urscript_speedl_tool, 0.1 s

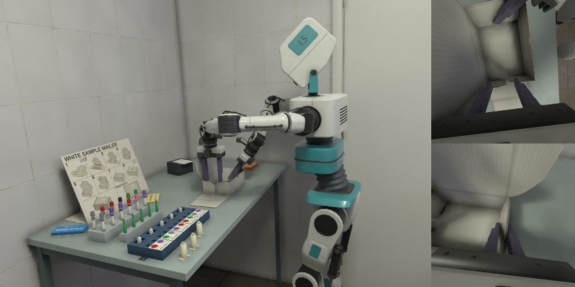R 55 524 1727, -56 79 23, 40 2 92, 19. L -41 477 1548, 2 100 7, 91 1 -42, 62. Base. Camera 559, -1 19 98, 100 6 0

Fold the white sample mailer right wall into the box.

speedl(in_tool([0.000, -0.001, 0.000, -0.04, -0.01, -0.05]), a=5) # right
rq_move(235) # right
speedl(in_tool([0.000, 0.000, 0.000, 0.00, 0.00, 0.00]), a=5) # left
rq_move(132) # left
set_base([0.000, 0.000, 0.00])
